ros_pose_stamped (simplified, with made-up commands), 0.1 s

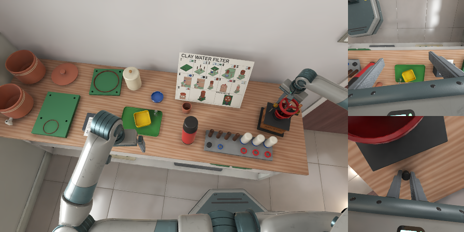R 693 -239 721, 0 0 -100, 76 64 0, 22. L 363 563 994, 0 0 -100, 0 100 0, 128. Base. Camera 140 375 1827, 40 0 -92, -1 -100 0
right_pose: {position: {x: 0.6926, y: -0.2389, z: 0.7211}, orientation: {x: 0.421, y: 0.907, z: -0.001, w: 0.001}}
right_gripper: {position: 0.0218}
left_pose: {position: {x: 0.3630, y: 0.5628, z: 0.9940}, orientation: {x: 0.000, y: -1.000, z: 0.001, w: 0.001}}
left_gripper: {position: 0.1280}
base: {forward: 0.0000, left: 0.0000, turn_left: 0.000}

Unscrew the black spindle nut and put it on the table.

right_pose: {position: {x: 0.6934, y: -0.2392, z: 0.7193}, orientation: {x: 0.421, y: 0.907, z: -0.001, w: 0.001}}
right_gripper: {position: 0.0000}
base: {forward: 0.0000, left: 0.0001, turn_left: 0.000}
